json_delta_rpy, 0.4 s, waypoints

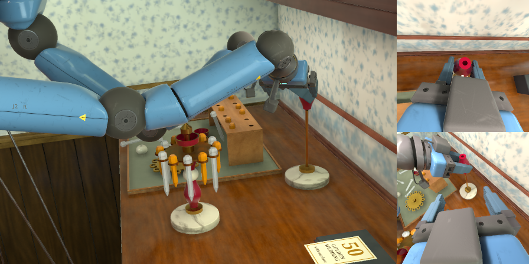R 700 256 311, 14 78 -61, 98 -18 0, 94. L 741 396 256, 76 10 -64, 14 -99 0, 41. Base. Camera 704 -837 637, -20 91 -36, 98 18 -8

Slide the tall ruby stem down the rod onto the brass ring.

{"right": {"position": {"x": -0.2, "y": 0.0, "z": 0.1}}, "left": {"position": {"x": -1.0, "y": 0.0, "z": -9.0}, "grip": 0.28}, "base": {"forward": 0.0, "left": 0.1, "turn_left": 0.0}}
